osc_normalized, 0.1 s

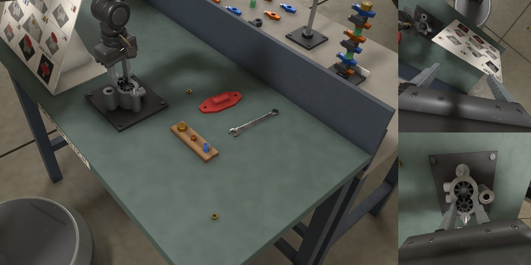R 383 -296 82, 1 0 -100, -99 16 -1, 38. L 457 -8 447, 0 0 -100, 0 100 0, 110. Base. Camera -300 -933 803, 61 34 -72, 50 -86 2

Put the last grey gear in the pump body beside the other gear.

[0.000, 0.000, 0.000, 0.000, 0.000, 0.000, 0.04, 0.000, 0.000, 0.000, 0.000, 0.000, 0.000, -1.00, 0.000, 0.000, 0.000]
